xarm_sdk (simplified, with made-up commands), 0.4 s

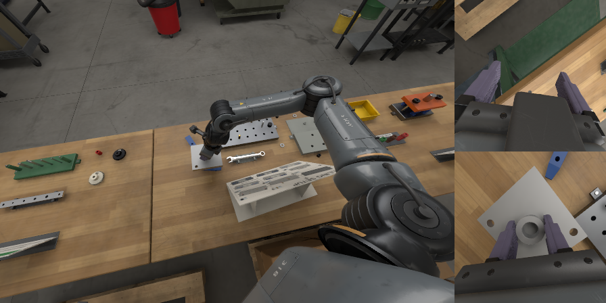R 508 -172 145, 30 17 -94, 48 -88 0, 44. L 313 474 120, 27 22 -94, 91 28 32, 94. Base. Head -41 63. Camera 207 -42 777, 34 -30 -89, -66 -75 0
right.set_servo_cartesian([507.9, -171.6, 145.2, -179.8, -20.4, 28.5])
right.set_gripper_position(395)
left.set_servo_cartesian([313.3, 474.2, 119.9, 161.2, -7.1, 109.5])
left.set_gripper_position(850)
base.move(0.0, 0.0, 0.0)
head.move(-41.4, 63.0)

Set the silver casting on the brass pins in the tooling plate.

right.set_servo_cartesian([515.8, -260.6, 148.3, -179.7, -20.7, 28.7])
right.set_gripper_position(297)
left.set_servo_cartesian([314.1, 474.1, 120.2, 161.1, -7.1, 109.5])
head.move(-41.2, 63.0)
